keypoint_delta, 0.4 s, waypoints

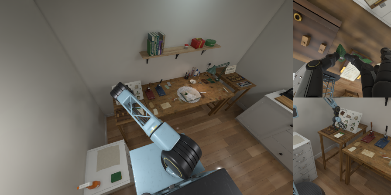R -197 1106 787, 0 100 1, 74 -1 67, 13, tips 0 -20 176, 30 116 164, 0 17 178, -30 116 164. Base. Camera 2042, 0 75 66, 100 0 0

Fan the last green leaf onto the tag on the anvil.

R562497550505501520494501487t500502499i500500500m500498499r500504497 B500500500
